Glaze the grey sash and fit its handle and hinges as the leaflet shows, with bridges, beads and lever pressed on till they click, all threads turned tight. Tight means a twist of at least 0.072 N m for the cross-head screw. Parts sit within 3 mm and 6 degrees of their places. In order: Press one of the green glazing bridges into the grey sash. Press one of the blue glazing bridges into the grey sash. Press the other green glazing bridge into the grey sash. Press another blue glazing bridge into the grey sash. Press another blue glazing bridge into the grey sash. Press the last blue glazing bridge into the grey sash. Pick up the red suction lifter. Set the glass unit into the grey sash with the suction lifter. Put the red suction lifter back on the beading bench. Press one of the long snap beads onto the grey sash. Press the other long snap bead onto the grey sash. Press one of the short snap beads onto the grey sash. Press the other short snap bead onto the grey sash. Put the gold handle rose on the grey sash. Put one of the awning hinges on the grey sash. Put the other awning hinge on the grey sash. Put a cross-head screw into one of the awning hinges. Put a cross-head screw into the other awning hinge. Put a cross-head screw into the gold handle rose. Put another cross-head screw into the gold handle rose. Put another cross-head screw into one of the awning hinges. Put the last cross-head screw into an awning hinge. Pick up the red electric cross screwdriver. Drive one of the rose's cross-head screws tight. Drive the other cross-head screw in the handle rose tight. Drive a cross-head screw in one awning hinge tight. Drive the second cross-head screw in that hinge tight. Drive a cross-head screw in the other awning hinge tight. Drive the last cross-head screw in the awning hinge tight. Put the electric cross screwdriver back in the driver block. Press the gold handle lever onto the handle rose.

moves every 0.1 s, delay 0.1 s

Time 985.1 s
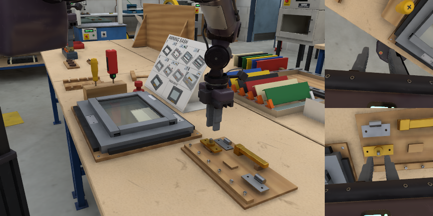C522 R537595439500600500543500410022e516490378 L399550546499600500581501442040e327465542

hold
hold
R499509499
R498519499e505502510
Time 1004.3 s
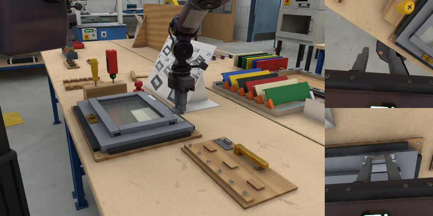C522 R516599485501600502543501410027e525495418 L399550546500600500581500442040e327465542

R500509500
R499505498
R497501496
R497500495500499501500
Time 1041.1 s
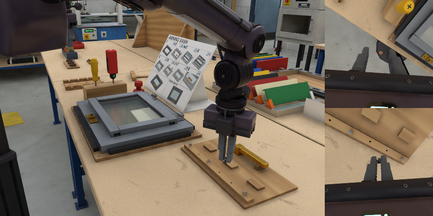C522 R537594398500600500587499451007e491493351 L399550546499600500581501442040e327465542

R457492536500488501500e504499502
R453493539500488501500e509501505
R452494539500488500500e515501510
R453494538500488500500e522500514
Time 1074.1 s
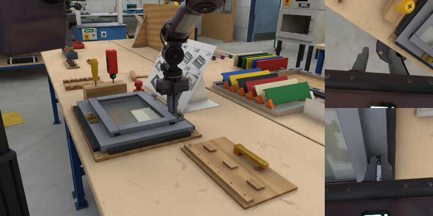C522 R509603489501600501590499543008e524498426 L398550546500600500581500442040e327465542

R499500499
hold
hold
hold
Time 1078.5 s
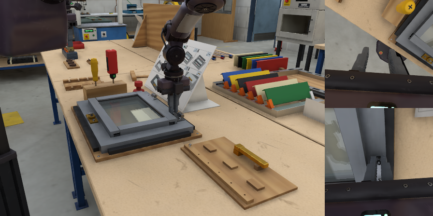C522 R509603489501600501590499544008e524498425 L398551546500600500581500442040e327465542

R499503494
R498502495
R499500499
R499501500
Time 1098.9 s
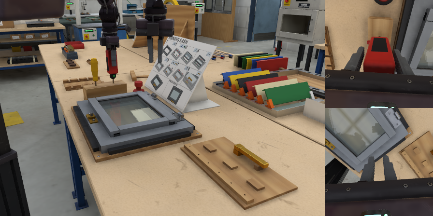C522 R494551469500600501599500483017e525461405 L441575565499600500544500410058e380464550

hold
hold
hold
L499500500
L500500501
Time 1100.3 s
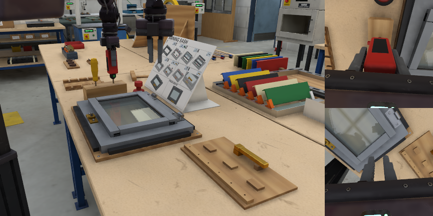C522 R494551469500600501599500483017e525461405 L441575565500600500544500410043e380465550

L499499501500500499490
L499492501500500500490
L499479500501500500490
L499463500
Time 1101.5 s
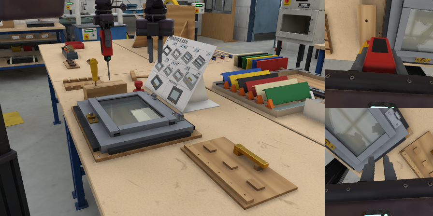C522 R494551469500600501599500483017e525461405 L439551547500600501544501410042e372451550

L491500438499500500500e508502499
L491503438e514504498
L491506439e521506496
L492508440e527508494
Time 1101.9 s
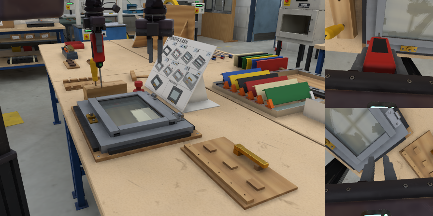C522 R494551468500600501599500483017e525461405 L436552519500600500544500410042e375451549

L492509440e533511491
L492509445e533513490
L493508453e531511487
L494509465e525509488
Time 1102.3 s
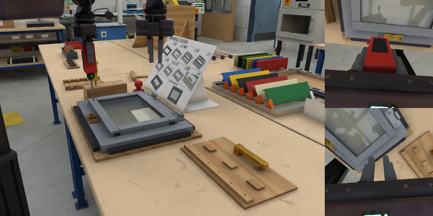C522 R494551468500600501599500483017e525461405 L433557494500600500544500410042e389456546

L495510480
L497508491
L498503497
hold
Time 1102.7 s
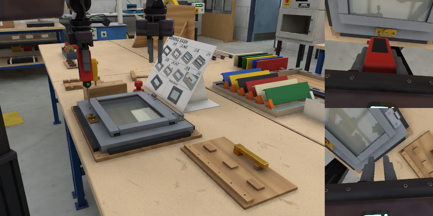C522 R494551469500600501599500483017e525461405 L433561486500600500544500410042e397459542

hold
hold
R498499499 L498502500
L497505500
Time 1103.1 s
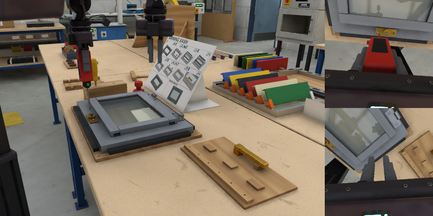C522 R494551468500600501599500483017e525461405 L432561486500600500544500410042e397460542

L497506500
L498504500
L499503500
L499504499
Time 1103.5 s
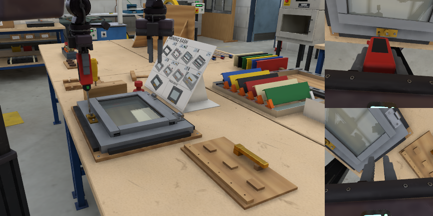C522 R494551469500600501599500483017e525461405 L432564486500600500544500410042e398461542

L498504499
L499504499
L499505500
L499506500500500499500
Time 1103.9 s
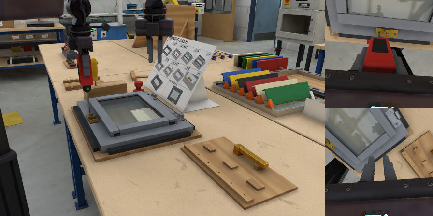C522 R494550468500600501599500483017e525461405 L432565486500600500544500410042e398462542

L498507500
hold
L499507500
hold
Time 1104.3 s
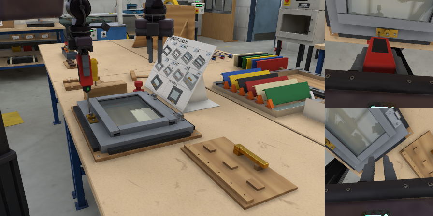C522 R494551468500600501599500483017e525461405 L432565486500600500544500410042e398462542

L499508500
hold
hold
hold
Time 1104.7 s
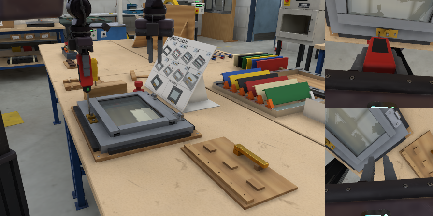C522 R494551468500600501599500483017e525461405 L432565486500600500544500410042e398462541

hold
L498508500
hold
hold
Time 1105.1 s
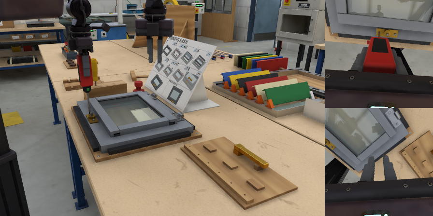C522 R494551468500600501599500483017e525461405 L432565486500600500544500410042e398463542

hold
hold
hold
L499507500
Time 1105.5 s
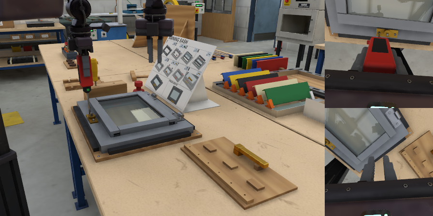C522 R494551468500600501599500483017e525461405 L432565486500600500544500410042e398463542

hold
hold
hold
hold
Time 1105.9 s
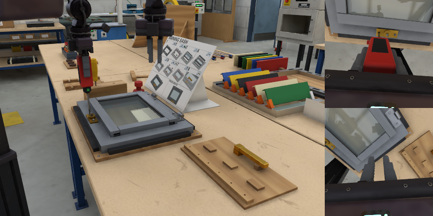C522 R494551468500600501599500483017e525461405 L432566486500600500544500410042e398463542

hold
hold
hold
hold
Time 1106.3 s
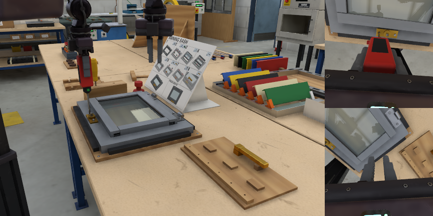C522 R494550468500600501599500483017e525461405 L432566486500600500546500411042e398463542

hold
hold
hold
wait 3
L498503500500499499500
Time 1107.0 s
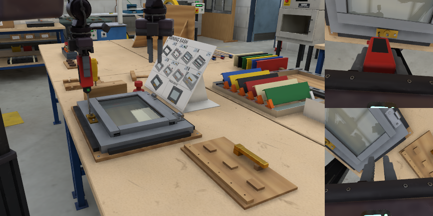C522 R494550468500600501599500483017e525461405 L432566486500600500545500411042e398463542

L498500500500496499500
L499498500
L499494500
L499488499
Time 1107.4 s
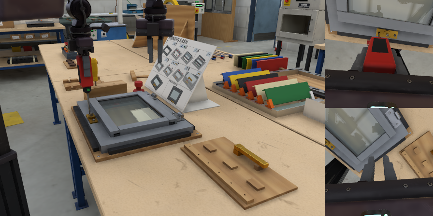C522 R494551469500600501599500483017e525461405 L432565486500600500548500413042e398463542

L498483498
L501482493
L505484485500501500500
L510491476500502500500
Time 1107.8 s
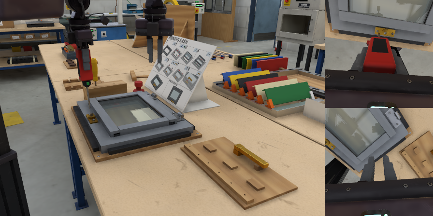C522 R494550469500600501599500483017e525461405 L433559484501600500548500412042e398460542

L513500470500502500500
L511507475500502500500
L506509485
L500505494
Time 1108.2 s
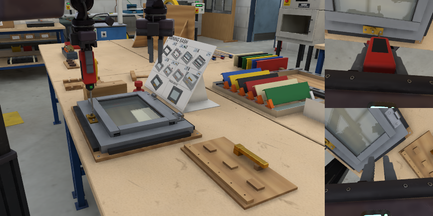C522 R494551468500600501599501483017e525461405 L439560473500600500546500411042e408461534

hold
hold
hold
L500503499
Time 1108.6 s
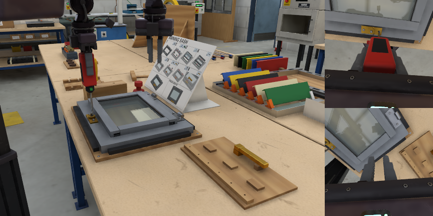C522 R493550469500600501599500483017e525461405 L438561473500600500546500411042e409462533

L500506498
L499506499
L499504500500500500500
L498504500
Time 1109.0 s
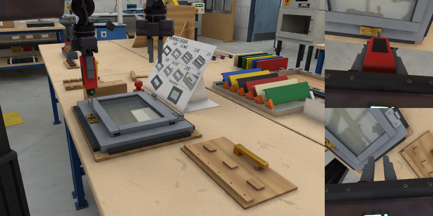C522 R494551468500600501599501483017e525461405 L439563472500600500546500411042e410464533

L498504500
L498504500
L499504499
L499506500
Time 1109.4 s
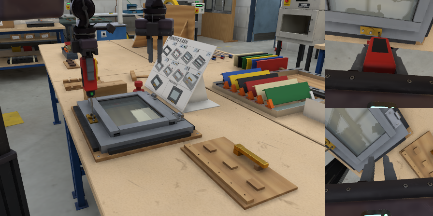C522 R493550469500600501599500483017e525461405 L439565472500600500546500411042e410465532

L499507500
R499500500
L499508500
hold
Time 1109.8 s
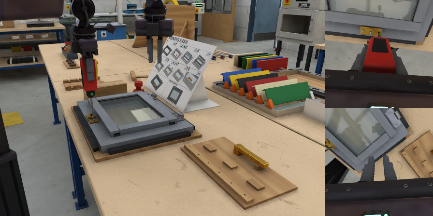C522 R494551468500600501599500483017e525461405 L439565472499600501546501411042e411465532

hold
hold
L499508500
hold
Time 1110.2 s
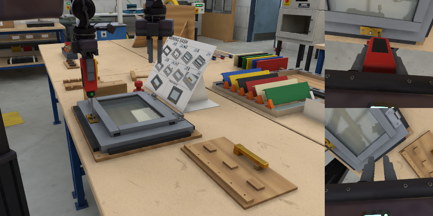C522 R494551468500600501599500483017e525461405 L439565472499600501546501411042e411465532

L498508500
hold
L499508500
hold
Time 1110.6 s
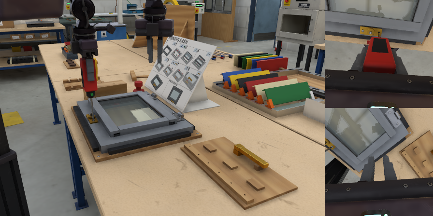C522 R494551468500600501599500483017e525461405 L439565472500600501546501411042e411465532

L499508500
hold
hold
hold
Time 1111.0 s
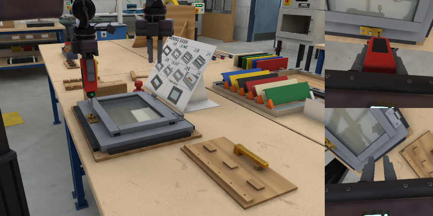C522 R494551468500600501599500483017e525461405 L439565472499600501546501411042e411465532

hold
hold
hold
hold
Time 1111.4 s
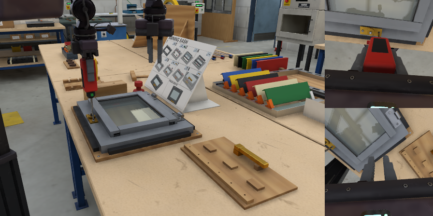C522 R494551468500600501599500483017e525461405 L439566472499600501546501411042e411465532

L498506500
hold
hold
hold
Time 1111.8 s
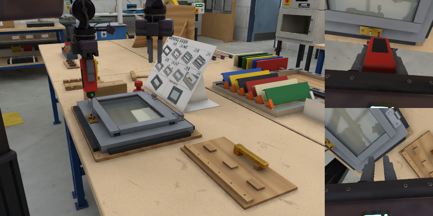C522 R494551468500600501599500483017e525461405 L439566472500600500547500412042e411466532

hold
hold
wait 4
L499503500500499499500
L499501500500497499500
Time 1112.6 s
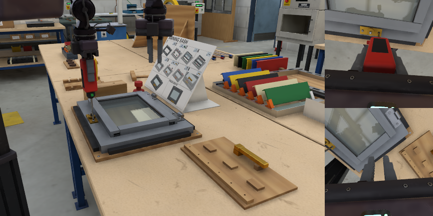C522 R494551468500600501599500483017e525461405 L439566472500600500547500412042e411466532

L499498500500497500500
L498495500
L498489500e499491500
L497482500500500499500e497487501
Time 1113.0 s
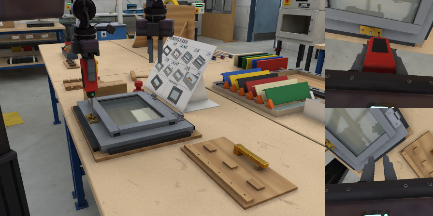C522 R494551469500600501599501483017e525461405 L439565472499600500550501414042e410466532

L495474504e490479507
L491468511e484467508
L482466524e470466516
L474466535e454471525
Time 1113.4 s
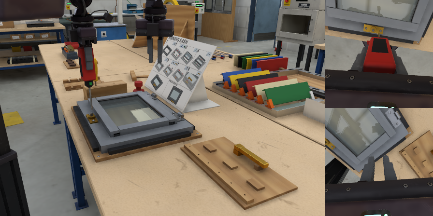C522 R494551468500600501599501483017e525461405 L437554475500600500550500414042e406456534

L470467542e442476527
L468466545e434471520
L467466546e427469511
L468467545e424478506
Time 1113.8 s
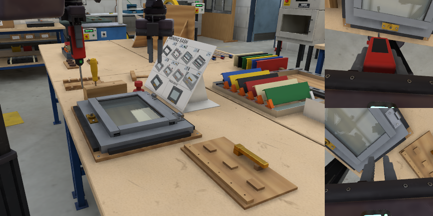C522 R494551469500600501599500483017e525461405 L425540493500600500550500414042e381443545

L468469545e425486499
L467470547e426488490
L466472548e431490483
L466473549e440496480
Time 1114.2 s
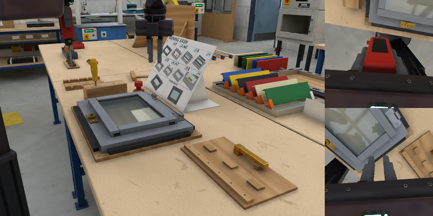C522 R494551468500600501599500483017e525461405 L411526513500600500550500414042e347435544

L468475547e452499480
L471479542e465504484
L478484531e478506491
L485489520e489504495
